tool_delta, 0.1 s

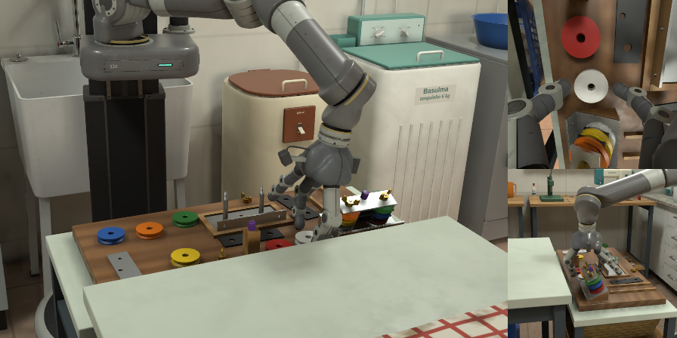R 122 584 1166, -20 98 -7, -34 0 94, 59, tips 0 -43 176, 30 124 157, 0 40 178, -30 124 157. Camera 1439, 1 37 93, 100 -3 0

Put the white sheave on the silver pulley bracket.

R498500507500500500492t500505500i500500500m500495500r500500500
